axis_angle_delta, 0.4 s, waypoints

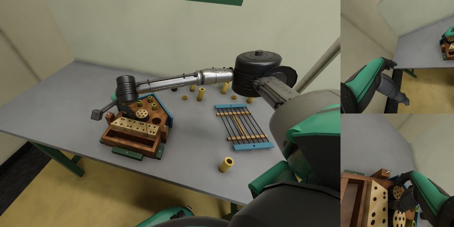R 537 -77 79, 10 -20 -97, 95 30 3, 49, tips 15 15 125, 24 79 125, 6 79 126, -10 41 62, -22 40 55. L 410 331 396, 0 0 -100, -99 16 0, 96, tips 15 12 123, 21 -106 124, 4 -106 125, -13 -107 122, -28 -104 102. Base. Head -28 43. Camera 114 -39 504, 58 -34 -74, -46 -88 4

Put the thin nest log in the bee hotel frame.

right position: -0.1 0.0 9.1; gripper: 4.9; thumb: 0.0 0.0 0.0; index: 0.0 0.0 0.0; middle: 0.0 -0.1 -0.1; ring: 0.0 0.0 0.4; little: 0.0 -0.1 0.5
left position: 0.0 0.0 0.0
base: 0.0 0.0 0.0
